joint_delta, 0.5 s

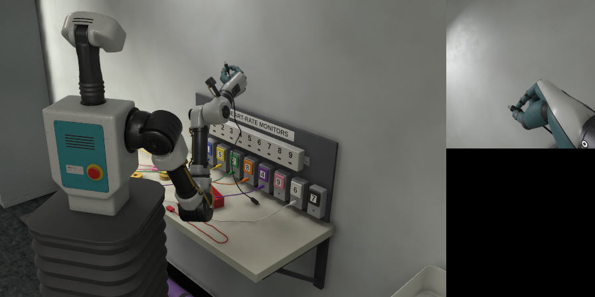R joints 19 10 133 -12 -40 96, 502 -259 1394, 85 48 21, 39 -85 36, 0, tips 18 36 124, 16 56 125, 6 45 63, -10 43 56, -22 42 51. Torso joints 445. Base. Camera -1129 -625 1829, 89 21 -41, 23 -97 1

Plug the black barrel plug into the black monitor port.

R551507483259472572500t502531486i506470484m500500500r500500500l501499501
